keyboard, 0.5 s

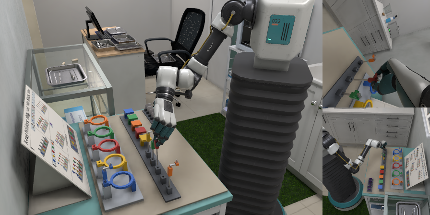R -19 529 740, -44 87 -21, 37 -4 -93, 1, tips 16 36 124, 16 59 125, 7 45 64, -10 42 56, -22 41 51. Base. Camera 686, 0 48 88, 100 1 0

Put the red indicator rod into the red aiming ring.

> a81 r28 w27 x1
